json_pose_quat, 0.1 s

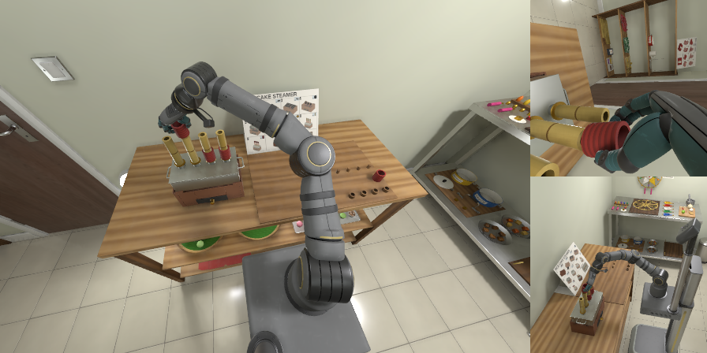R 535 318 362, 55 6 -83, -14 99 -2, 36, tips 13 14 104, 20 62 106, 5 63 105. Base. Camera 14 144 709, 61 -13 -79, -20 -98 0
{"arm": {"position": [0.535, 0.318, 0.362], "rotation": [0.288, -0.071, 0.955, 0.010], "gripper": 0.036, "thumb": [0.013, 0.014, 0.104], "index": [0.020, 0.062, 0.106], "middle": [0.005, 0.063, 0.105]}, "base": [0.000, 0.000, 0.000]}

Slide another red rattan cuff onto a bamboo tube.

{"arm": {"position": [0.536, 0.318, 0.352], "rotation": [0.289, -0.070, 0.955, 0.014], "gripper": 0.021, "thumb": [0.013, 0.021, 0.104], "index": [0.019, 0.060, 0.105], "middle": [0.005, 0.059, 0.104]}}
